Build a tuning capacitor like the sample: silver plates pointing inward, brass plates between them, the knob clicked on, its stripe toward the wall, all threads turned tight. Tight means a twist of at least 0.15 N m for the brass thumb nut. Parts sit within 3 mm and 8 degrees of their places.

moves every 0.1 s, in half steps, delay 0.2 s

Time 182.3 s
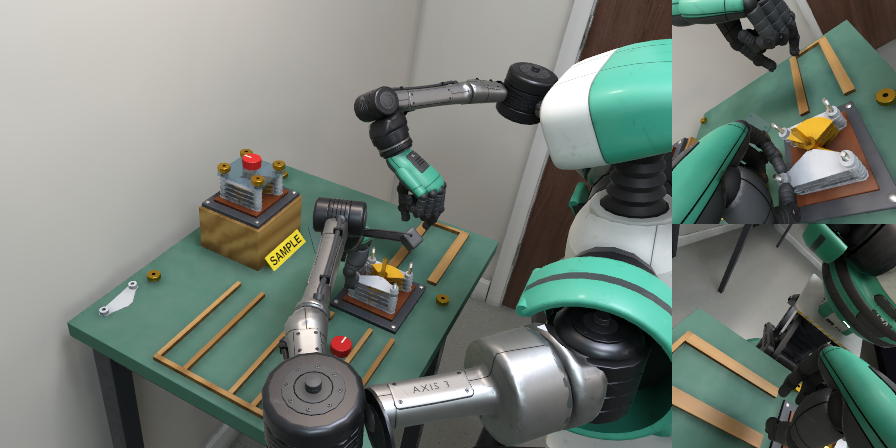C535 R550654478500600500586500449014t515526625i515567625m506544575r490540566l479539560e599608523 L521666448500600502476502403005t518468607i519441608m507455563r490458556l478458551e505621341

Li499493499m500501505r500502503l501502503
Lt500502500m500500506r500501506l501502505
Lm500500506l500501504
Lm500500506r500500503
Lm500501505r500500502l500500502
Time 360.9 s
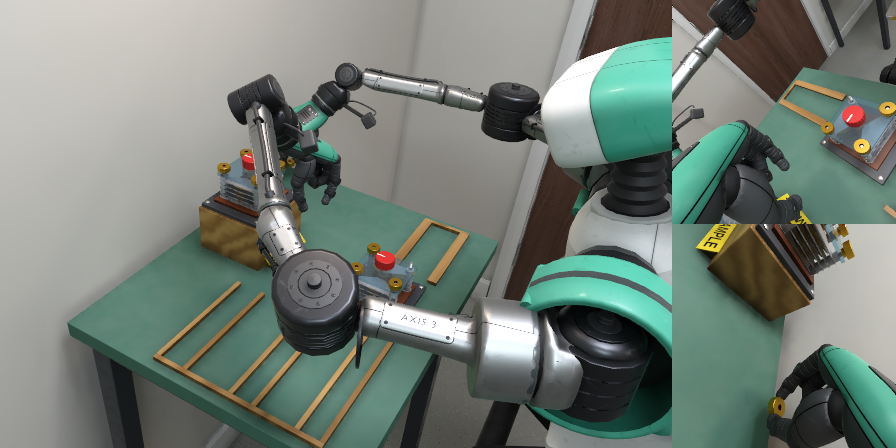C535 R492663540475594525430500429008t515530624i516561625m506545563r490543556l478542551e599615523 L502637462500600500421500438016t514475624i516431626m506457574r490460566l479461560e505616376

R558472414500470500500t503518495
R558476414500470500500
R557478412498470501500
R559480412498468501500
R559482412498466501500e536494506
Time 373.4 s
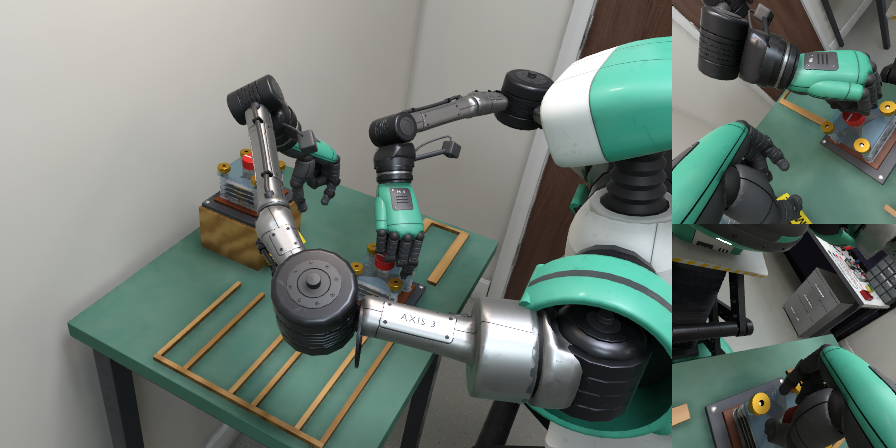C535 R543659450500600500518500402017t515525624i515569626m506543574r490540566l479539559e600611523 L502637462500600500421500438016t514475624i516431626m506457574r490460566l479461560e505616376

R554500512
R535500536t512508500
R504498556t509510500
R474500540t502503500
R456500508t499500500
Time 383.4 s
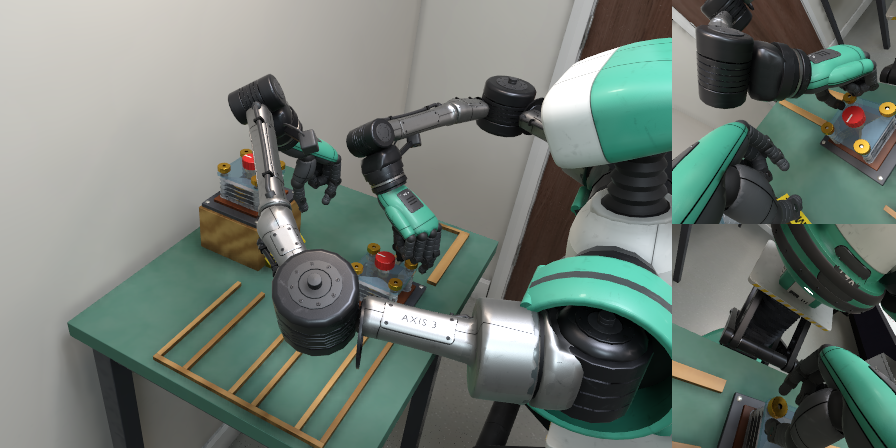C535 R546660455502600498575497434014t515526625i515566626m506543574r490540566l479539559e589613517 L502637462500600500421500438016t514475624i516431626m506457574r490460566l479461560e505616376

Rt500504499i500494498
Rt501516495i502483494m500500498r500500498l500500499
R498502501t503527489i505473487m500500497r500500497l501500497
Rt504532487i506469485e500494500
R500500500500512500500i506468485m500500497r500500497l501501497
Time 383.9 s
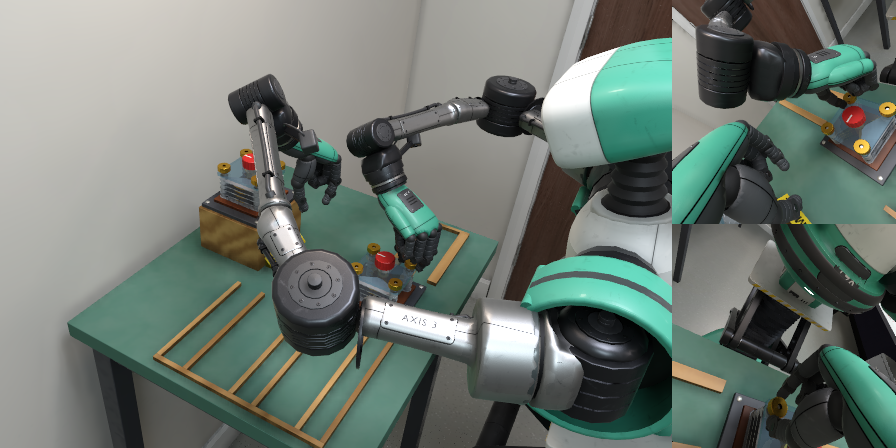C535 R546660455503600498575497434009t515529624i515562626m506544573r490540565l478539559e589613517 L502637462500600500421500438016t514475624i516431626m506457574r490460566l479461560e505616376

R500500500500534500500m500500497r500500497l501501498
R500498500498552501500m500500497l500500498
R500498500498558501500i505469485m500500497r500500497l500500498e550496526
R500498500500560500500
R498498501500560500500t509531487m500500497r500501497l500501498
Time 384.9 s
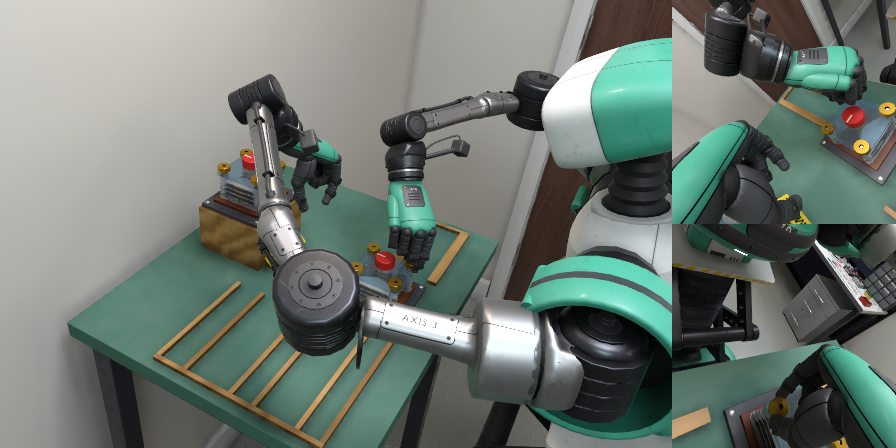C535 R547660454501600497515497401006t512531624i517561625m507544565r490541558l478541552e607612526 L502637462500600500421500438016t514475624i516431626m506457574r490460566l479461560e505616375

R501498502500520500500t510530487m500501499r500502499l500501500
R500498500500526500500
R500498500500542500500
R501498502498548501500t513530487
R501498502498536501500
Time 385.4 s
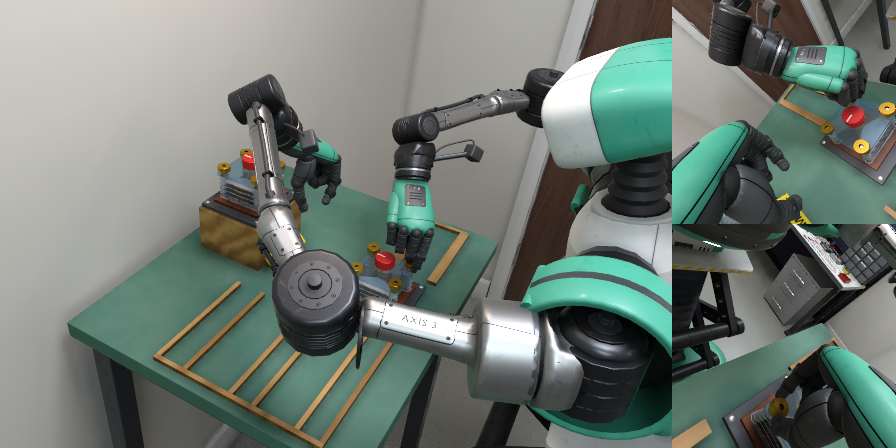C535 R547660454500600497493497400006t510531623i517560625m507545562r490543556l478542551e614611528 L502637462500600500421500438016t514475624i516431626m506457574r490460566l479461560e505616375

R501498502500524500500
R501498502500522500500t517530487e517486500
R500500500500498500500e497498499
Re489508498
Rt519531487i504471486
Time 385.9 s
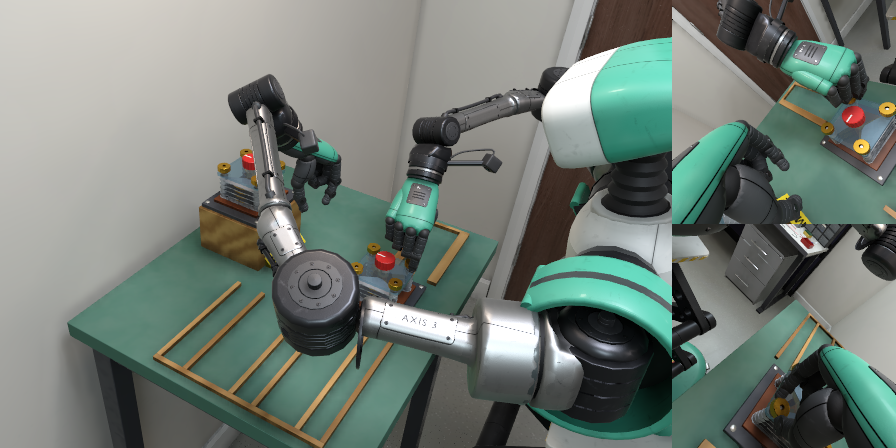C535 R547660454499600496467496406005t508532623i518560625m507545562r490543556l478542551e619610528 L502637462500600500421500438016t514475624i516431626m506457574r490460566l479461560e505615375

hold
hold
Rt516527489i503475488
Rt508512497i501489496
Rt500499500i499500500
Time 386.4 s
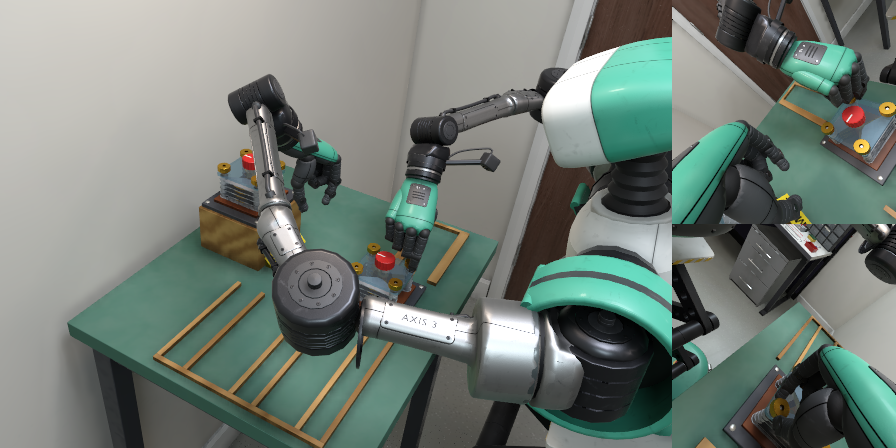C535 R547660454499600496472496404006t509531623i517560625m507545562r490543556l478542551e618611528 L502637462500600500421500438016t514475624i516431626m506457574r490460566l479461560e505616375

Ri499501500
Rt500498500i499501500
Rt501498500i500502500
Rt501496500i499504500m500500501
Rt504494500i499508499m500499505r500499502l500500503
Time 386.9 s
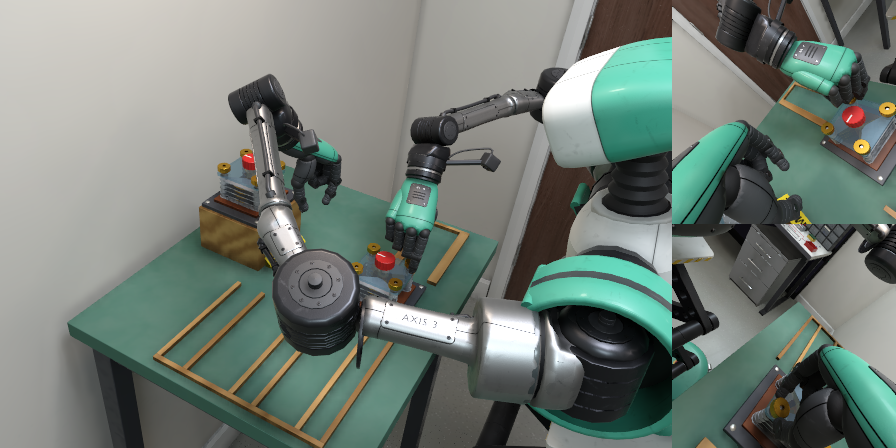C535 R547660454499600496472496404010t508529623i517562626m507545562r490543556l478542551e618611528 L502637462500600500421500438016t514475624i516431626m506457574r490460566l479461560e505616375

Rt505496501m500498507r500498506l501498505
Rt505498501i499503500m500498508r500498504l501497506
Rm500500506r500499506l500499503
Rt502501500m500501505r500499505l500500502
Rm500500502l500500502
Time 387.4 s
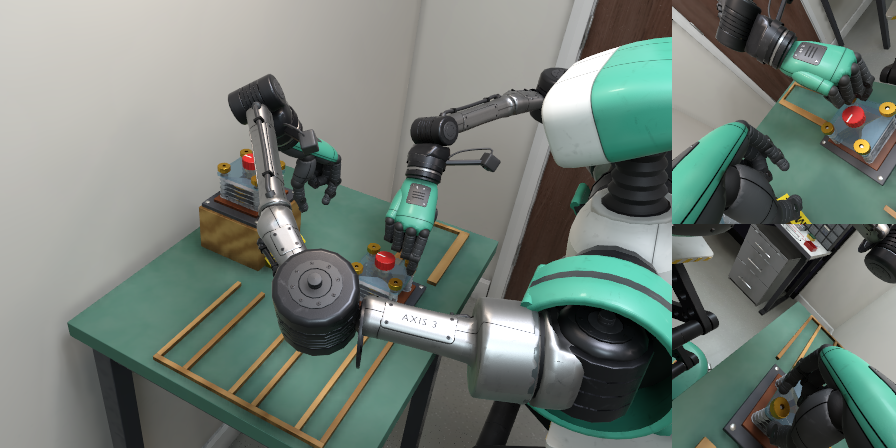C535 R547660454499600496472496404018t513524624i516570625m507543570r490541561l479540556e618611528 L502637462500600500421500438016t514475624i516431626m506457574r490460566l479461560e505616375

Rm500500502r500500502l501499503
Rr500500501
R500498500
R500488500 L501492491
R500476500 L502482478
R503456503 L503470450
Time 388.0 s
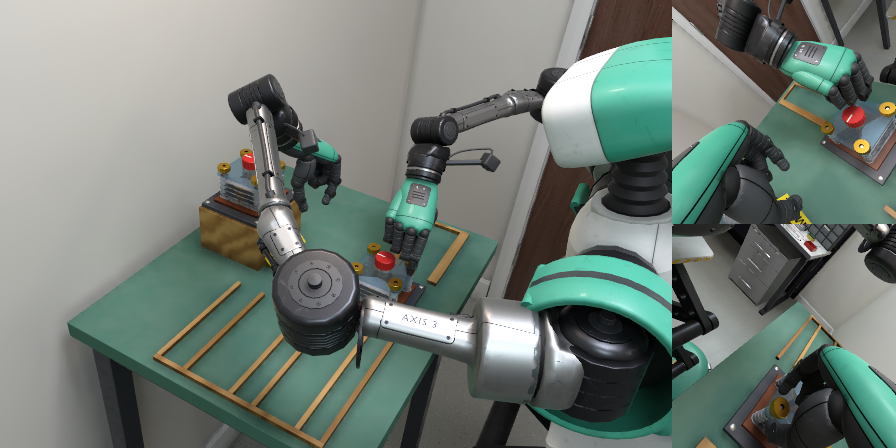C535 R547660454499600496472496404017t515524624i515569626m507543574r490540566l479539560e618611528 L502637462500600500421500438016t514475624i516431626m506457574r490460566l479461560e505616375

R508436505 L505462423
R519422516502500499500 L506464404
R535420530t500498500i499502500e541474502 L507472395t501502501i500498500
R547428546502500499500t500493500i499507500 L508486401t501508501i500493500e502504409
R556438558504500499500t501487500i500513500 L507498412t500513500i499488499
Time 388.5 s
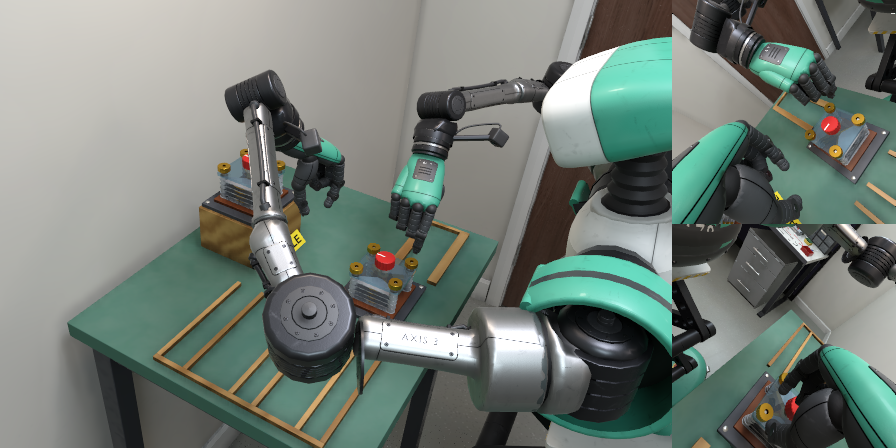C535 R549645457499600497472497404017t515524624i515569626m507543574r490540566l479539560e623606529 L503630444499600500421500438016t514475624i516431626m506457574r490460566l479461560e503616357

R563452564504500499500t500487500i500513500 L506506436t500513500i499487500
R566464567504500499500t500491500 L503508458
R563478564 L503506480i500496500
R553490557
R539500541 L500500500
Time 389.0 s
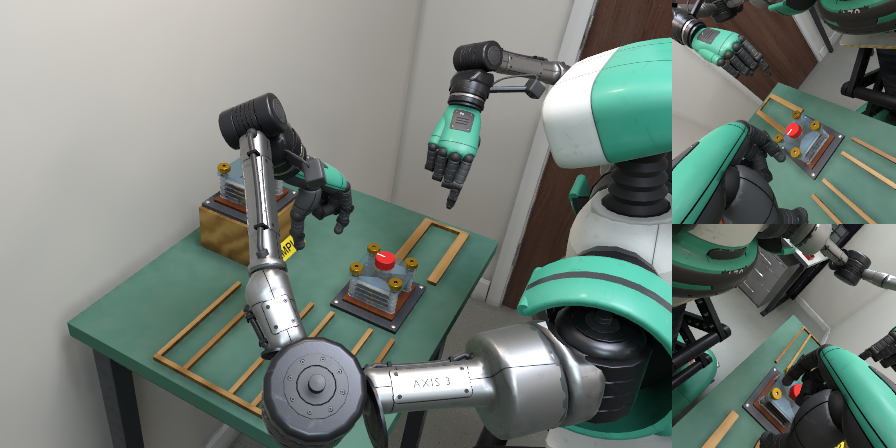C535 R565631472499600499471499404039t515510624i515584626m507543574r490540566l479539560e644607528 L505630427499600500421500438038t515490625i515416626m506457574r490460566l479461560e505618343

R524504525
R511504511504500499500
R503502503
hold
hold
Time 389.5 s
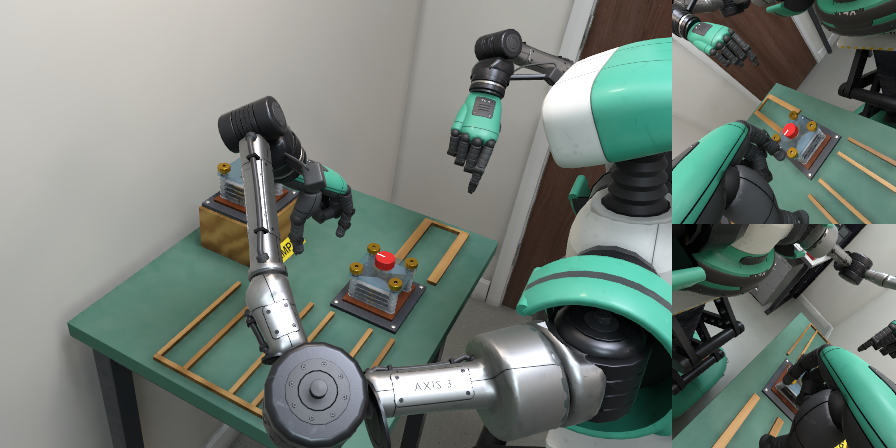C535 R572631480499600500471500404040t515509624i515584626m507543574r490540566l479539560e651609526 L505630426500600500421500438039t515491625i515416625m506457574r490460566l479461560e505618343

hold
hold
hold
hold
hold
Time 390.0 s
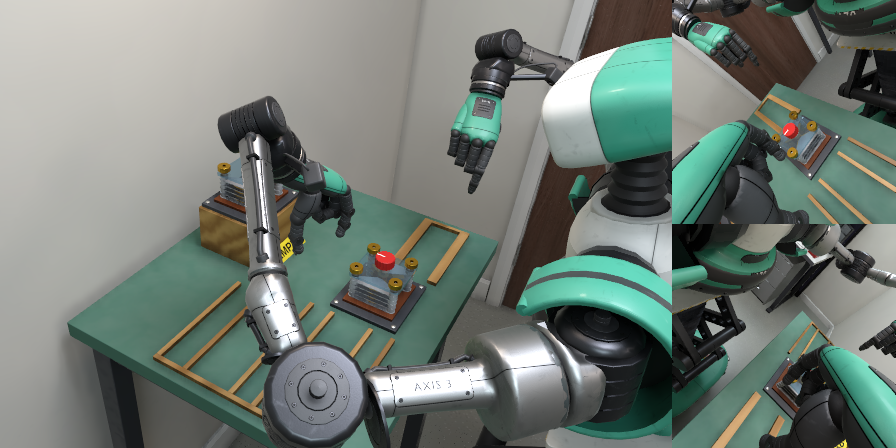C535 R572631480500600501471501404040t515509624i515584626m507543574r490540566l479539560e651609526 L505630426500600500421500438039t515491625i515416625m506457574r490460566l479461560e505618343

hold
hold
hold
hold
hold
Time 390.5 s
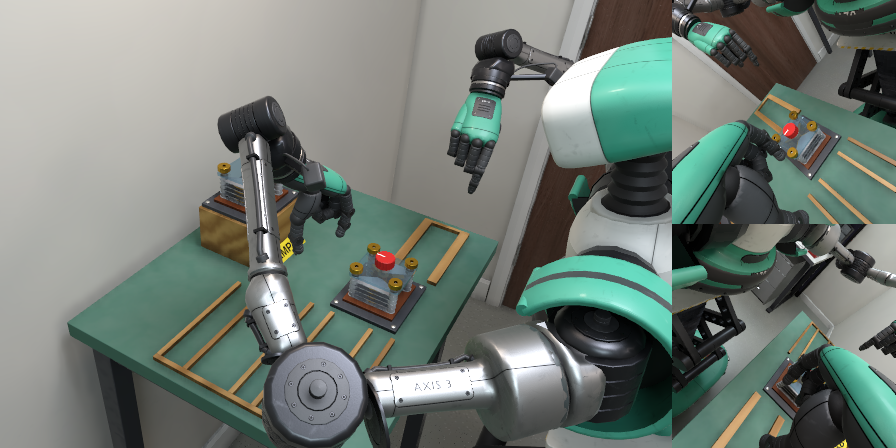C535 R572631480500600501471501404040t515509624i515584626m507543574r490540566l479539560e651609526 L505630426500600500421500438039t515491625i515416625m506457574r490460566l479461560e505618343

done
